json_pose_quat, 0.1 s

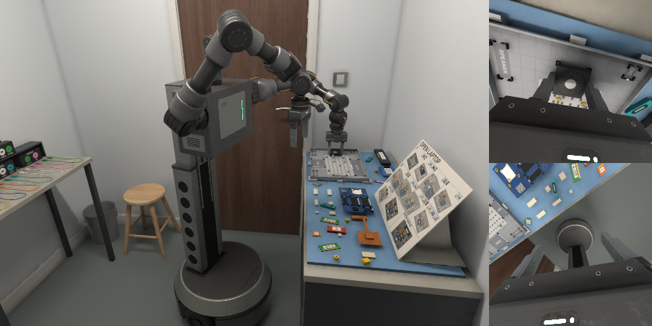R 455 -42 1108, 0 0 -100, 0 -100 0, 110. L 453 543 837, 0 0 -100, 94 34 0, 55. Base. Camera 848 -1110 1509, -47 78 -40, 86 50 -4
{"right": {"position": [0.455, -0.042, 1.108], "rotation": [0.000, -1.000, 0.000, 0.000], "gripper": 0.110}, "left": {"position": [0.453, 0.543, 0.837], "rotation": [0.000, 0.573, 0.820, 0.000], "gripper": 0.055}, "base": [0.000, 0.000, 0.000]}

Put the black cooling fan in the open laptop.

{"right": {"position": [0.455, -0.041, 1.107]}, "left": {"position": [0.454, 0.543, 0.840], "rotation": [0.001, 0.574, 0.819, -0.001], "gripper": 0.050}}
